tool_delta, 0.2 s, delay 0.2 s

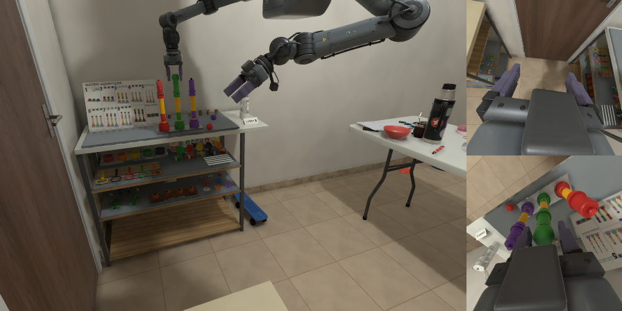R -324 193 1476, 0 100 0, -100 0 -5, 55. L -4 164 857, -75 62 -21, -27 0 96, 94. Base. Camera 1326, 0 41 91, 100 0 0

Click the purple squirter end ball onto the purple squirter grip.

R499500456500500500503 B500500500
